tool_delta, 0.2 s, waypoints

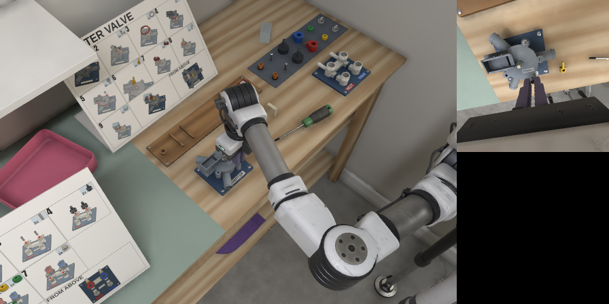R 24 849 534, 0 100 0, 71 0 71, 8. Base. Camera 931, 0 84 55, 100 0 0

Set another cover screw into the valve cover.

R500500506500500500492
